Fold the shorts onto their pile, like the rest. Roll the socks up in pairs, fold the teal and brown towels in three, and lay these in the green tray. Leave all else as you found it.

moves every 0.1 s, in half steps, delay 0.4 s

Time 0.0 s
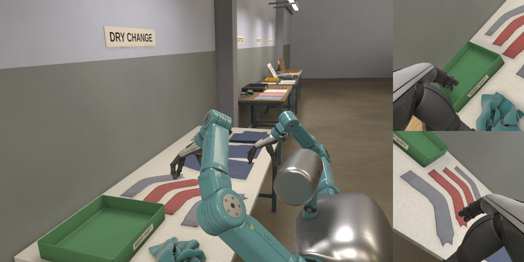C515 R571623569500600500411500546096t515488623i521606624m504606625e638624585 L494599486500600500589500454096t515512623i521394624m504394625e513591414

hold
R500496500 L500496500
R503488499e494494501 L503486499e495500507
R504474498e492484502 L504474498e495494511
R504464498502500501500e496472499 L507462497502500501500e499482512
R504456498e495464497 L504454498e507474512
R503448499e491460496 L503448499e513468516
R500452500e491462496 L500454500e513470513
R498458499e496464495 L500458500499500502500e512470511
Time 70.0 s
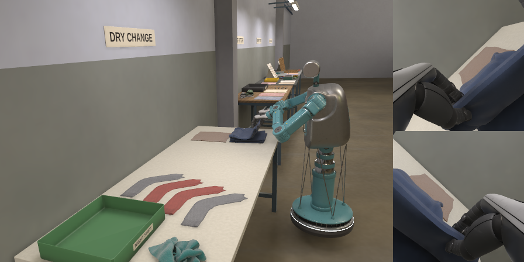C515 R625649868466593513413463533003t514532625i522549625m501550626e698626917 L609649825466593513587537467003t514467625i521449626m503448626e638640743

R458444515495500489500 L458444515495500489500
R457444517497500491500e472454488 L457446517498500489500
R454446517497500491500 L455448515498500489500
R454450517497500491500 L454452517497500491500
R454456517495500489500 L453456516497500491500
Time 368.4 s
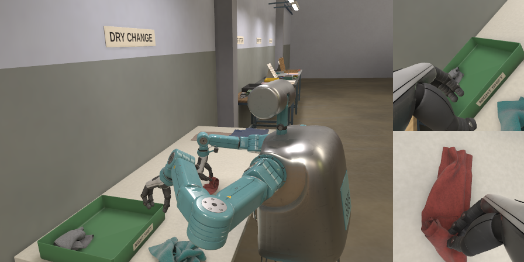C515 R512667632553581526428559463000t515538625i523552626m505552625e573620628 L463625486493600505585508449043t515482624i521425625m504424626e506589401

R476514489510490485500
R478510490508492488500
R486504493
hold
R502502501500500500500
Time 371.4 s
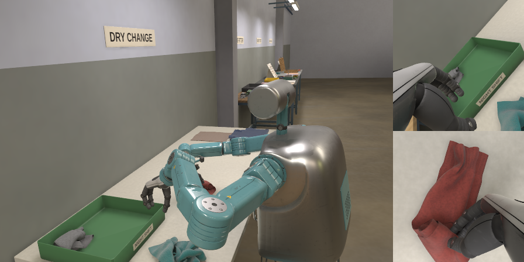C515 R502671625561562550452579461006t514537624i521557625m504558624e552617611 L463625486493600505585509449043t515482624i521425625m504424626e506589401

R502496501
hold
hold
hold
hold
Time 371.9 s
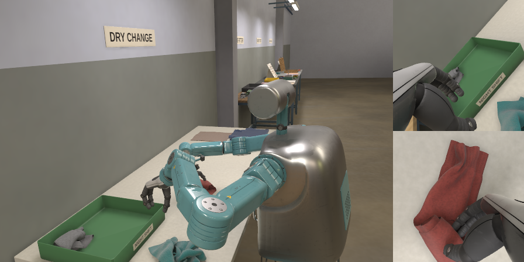C515 R502670625561562550452579461025t515527624i521567625m504567625e553617612 L463625486493600505585509449043t515482624i521425625m504424626e506589401

hold
R490498490
R479496481
R474486477497500505500
R478474480490500510500
R483460486486500517500
R490454490484500520500
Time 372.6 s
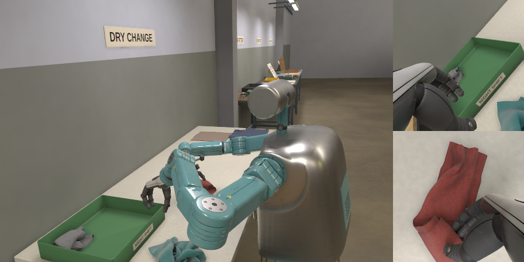C515 R502669625561562550452579461025t515527624i521567625m504567625e552616612 L463625486493600505585509449043t515482624i521425625m504424626e506589401

R497466498480502525500e535496544
R503482502479504527500
R508492506478506529500
R508494506477506530500
R512494508477506530500
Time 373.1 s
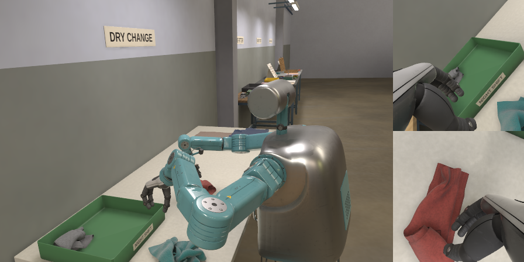C515 R496661620551574543443567453025t515527624i521567625m504567625e552614613 L463625486493600505585509449043t515482624i521425625m504424626e506589401

R516494509477506530500
R519494511479504531500
R520496514479504531500
R524498514477504530500
R529500518478506529500
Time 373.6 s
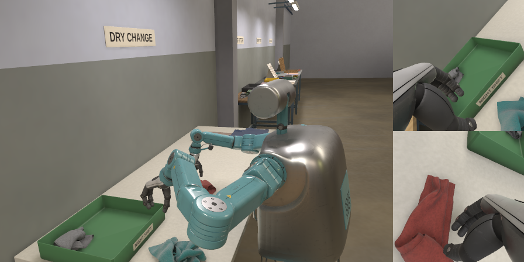C515 R497659620530592524425538446025t515527624i521567625m504567625e567618625 L463625486493600505585508449043t515482624i521425625m504424626e506589401

R532500520479504527500
R533500523480504525500
R533500523481504524500
R535500524484504523500
R535502524486504520500
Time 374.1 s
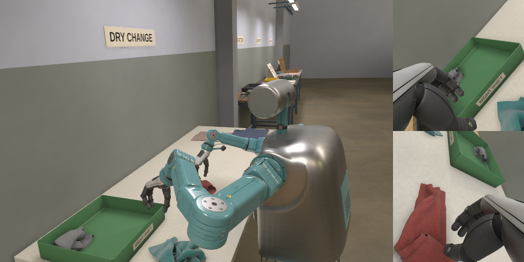C515 R503659624503600504417505445025t515527624i521567625m504567625e586626631 L463625486493600505585509449043t515482624i521425625m504424626e506589401

R530502520489502516500
R518500512493502510500
hold
hold
hold
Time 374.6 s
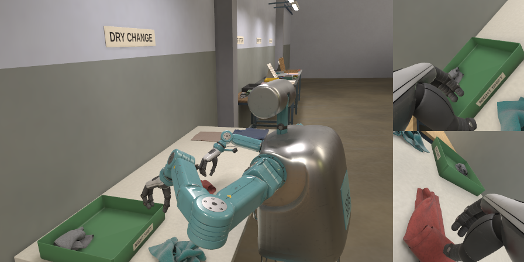C515 R510659628484598491416481449025t515527624i521567625m504567625e604631633 L463625486493600505585509449043t515482624i521425625m504424626e506589401

hold
hold
R498502499
hold
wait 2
R499510502498502499500t500497500i500503500m500503500
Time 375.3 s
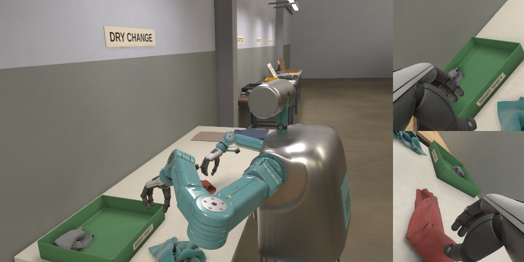C515 R512659630479597488417476450025t515527624i521567625m504567625e608631633 L463625486493600505585509449043t515482624i521425625m504424626e506589401

R499520504497504501500
R500530507499506502500
R500534507500508500500
R499536504500508500500
R501538503500508500500
R501536503e507508497
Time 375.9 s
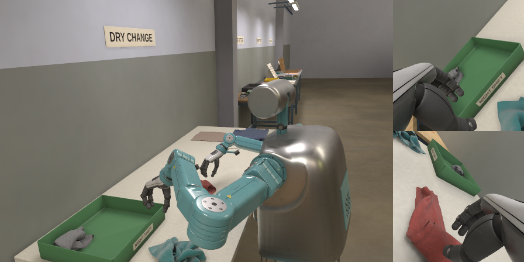C515 R512661630479597487416475452030t515525624i521569625m504569625e608632632 L463625486493600505585508449043t515482624i521425625m504424626e506589401

R500534500
R499530502
R500526500
R501516498
Ri500500501
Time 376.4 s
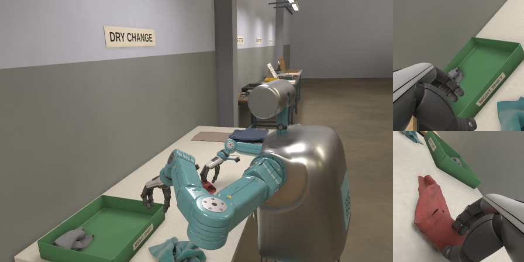C515 R512670631478597488413476457031t515524624i521570625m504570625e610635631 L463625486493600505585508449043t515482624i521425625m504424626e506589401

R500506500
hold
hold
hold
R500508500t500503500i500496500m500498501
R497512501t500505500i500494500m500496501
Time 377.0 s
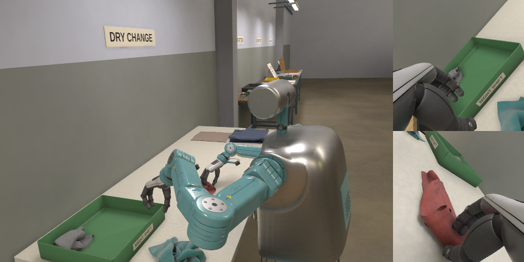C515 R512675631478597489413475457031t515524624i521570626m504570625e610637630 L463625486493600505585509449043t515482624i521425625m504424626e506589401

Ri500494500m500495500
R498512499502500497500t500504500i500493500m500495500
Rt500504500i500493499m500495500
R500514500t500504500i500495499m500495500
Rt500504500i499498499m500495500
R502516501t500505500m500495500
R502516501t500505500m500500499
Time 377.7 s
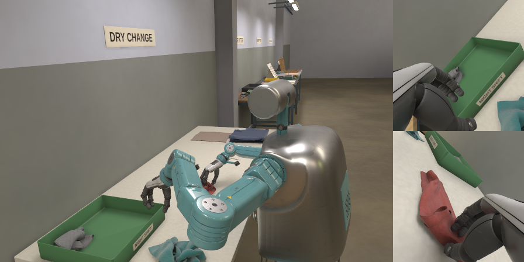C515 R511675631477597489414475457022t515529624i522565626m504565625e609637629 L463625486493600505585509449043t515482624i521425625m504424626e506589401

R499516502t500506500i500499500
Rt500506500
R500516500t500507500m500501501
Rt500507499
Rt500509499m500501501
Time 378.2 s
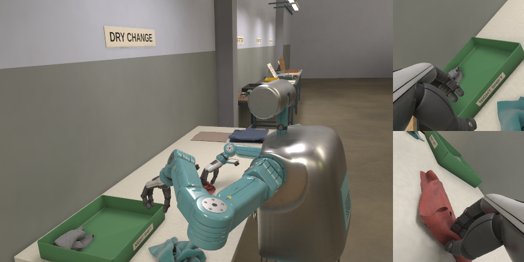C515 R510675631477597489414475456015t515533625i521563625m504562626e609637629 L463625486493600505585509449043t515482624i521425625m504424626e506589401

Rt501508499
Rt501506499
Rt502512495i500492498m500496499
Rt503522490i499485495m500492498
Rt504529485i499480492m500490496
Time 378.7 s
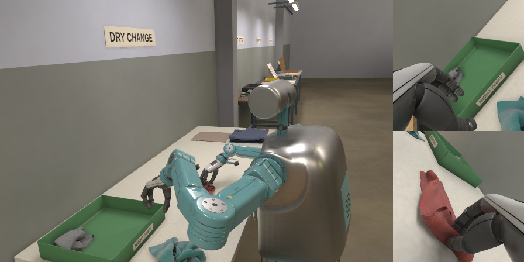C515 R510675631477597489414475457010t515538625i521563626m504564625e608637629 L463625486493600505585509449043t515482624i521425625m504424626e506589401

hold
Rt503525487i499481493m501492497
hold
hold
hold
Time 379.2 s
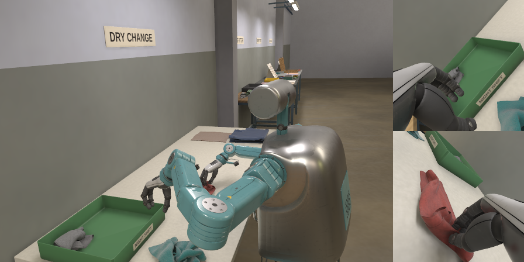C515 R510675631477597489414475457001t515546623i522562625m504562624e608637629 L463625486493600505585509449043t515482624i521425625m504424626e506589401

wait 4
R499508497502496489500
R498498496506492485500
R495492494509490480500
R494486491510490478500
R493482488512488479500
R491480489512486479500
R489480488515484479500
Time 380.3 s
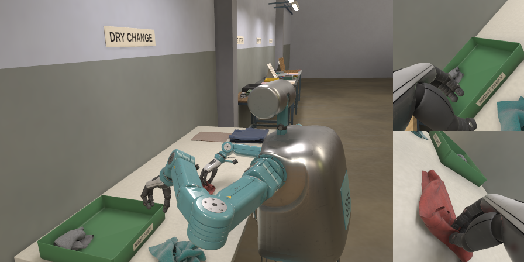C515 R510674631484598491414482453001t516546623i522562625m504562624e606636630 L463625486493600505585508449043t515482624i521425625m504424626e506589401

R489480485516484477500
R490482483517484478500
R488484482519484476500
R486488481519482476500
R486490478519482476500
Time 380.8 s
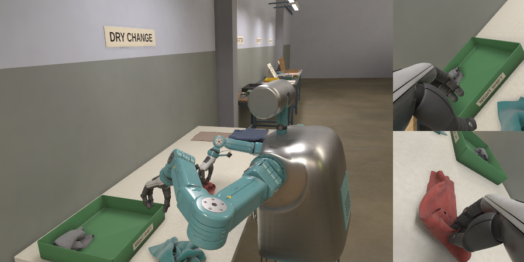C515 R508669628504600502419504442000t516546623i522561625m504561624e595631632 L463625486493600505585509449043t515482624i521425625m504424626e506589401

R486494478520482478500
R486496478522482479500
R487498477524482480500
R486502474524482480500
R485510473522484481500
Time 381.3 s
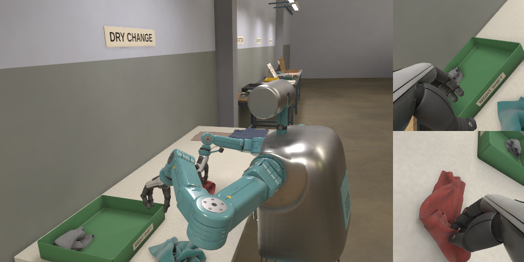C515 R506666624523595521432531433000t516546623i522561625m504561624e580625630 L463625486493600505585509449043t515482624i521425625m504424626e506589401

R486516471524484483500
R486518471523482484500
R486520471522484486500
R486520471522484486500
R486520471521486488500
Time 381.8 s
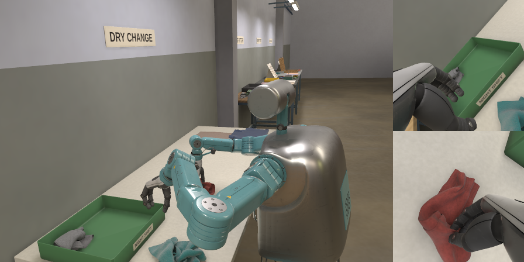C515 R503666618534583544451556433000t516546623i522561625m504560624e566621623 L463625486493600505585508449043t515482624i521425625m504424626e506589401

R485518473520488489500
R486516474516488491500
R490512476515490493500
R490510479512492493500
hold
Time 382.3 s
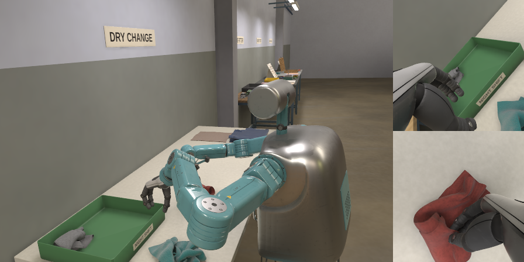C515 R499671611537567565469574441000t516546623i522561625m504560624e555620614 L463625486493600505585508449043t515482624i521425625m504424626e506589401

R498502496
hold
hold
hold
hold
